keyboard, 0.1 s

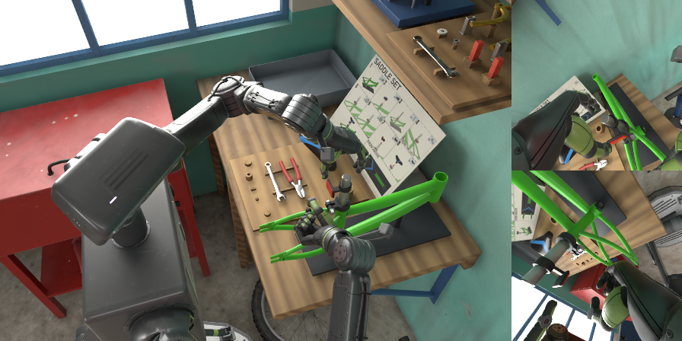R 80 835 613, -42 -10 90, -8 99 7, 8, tips 17 31 106, 18 63 108, 7 43 74, -10 40 66, -22 39 59. L 168 783 673, 0 100 -1, -96 -1 -28, 68, tips 15 -5 124, 23 -88 126, 6 -89 125, -10 -41 65, -22 -39 59. Base. Camera 1898, -4 75 66, 100 5 0

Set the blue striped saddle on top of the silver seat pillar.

L> f5 w22 k1 ring 0 1 -1
